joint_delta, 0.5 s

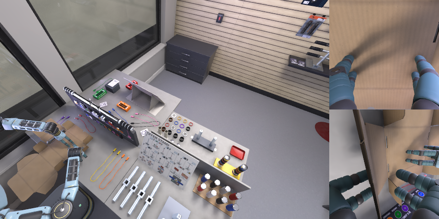R joints 51 46 -63 101 84 -67 -40, 474 -91 869, 5 52 -85, 8 85 53, 37, tips 19 -26 111, 19 27 111, -19 26 111, -19 -26 111. L joints 73 34 -97 87 76 -73 -34, 486 142 794, 1 0 -100, 1 100 0, 112, tips 19 66 132, 19 -65 131, -19 -66 131, -19 66 131. Torso joints 693. Base. Camera 481 -839 1930, 53 31 -79, 53 -85 3

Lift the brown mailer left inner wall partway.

R623257427397408365633499t500500500i500500501m500500500r500499500 L491494495489495509498489t499496501i500500501m500501500r500498501 T499 B500500500
